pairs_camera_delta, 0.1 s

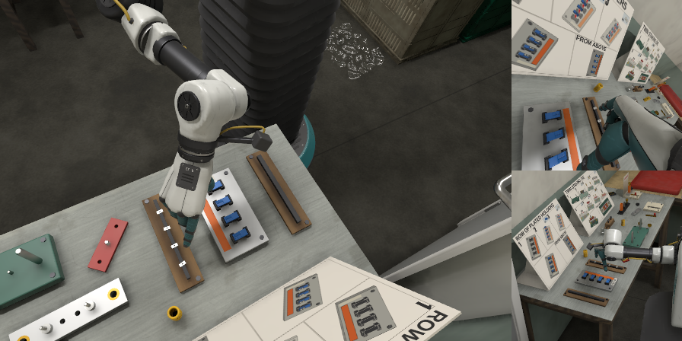R -109 81 641, -7 47 88, -28 84 -47, 72, tips 15 -12 123, 15 106 124, 7 44 74, -9 40 66, -21 39 59. Base. Camera 684, 8 -47 -88

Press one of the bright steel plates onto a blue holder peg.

position x=-2 y=+0 z=+0 rotation rx=+0.0 ry=+0.4 rz=+0.6 grip=-19 thumb thumb_x=+0 thumb_y=+14 thumb_z=+2 index index_x=+0 index_y=-11 index_z=+2 little little_x=+0 little_y=+0 little_z=-1
